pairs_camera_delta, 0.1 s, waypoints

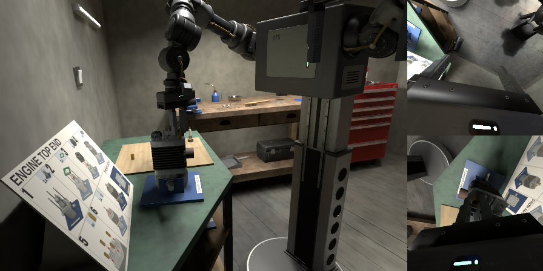R -77 -18 742, 4 95 30, -76 22 -61, 21. L 210 -116 337, 4 95 30, 51 23 -83, 110. Base. Camera 425, -4 -95 -30

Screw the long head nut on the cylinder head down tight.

R: position x=+0 y=+0 z=+0 rotation rx=-1.4 ry=-32.6 rz=-10.2 | L: position x=+0 y=+0 z=+0 | base forward=+0 left=+0 turn_left=+0.0
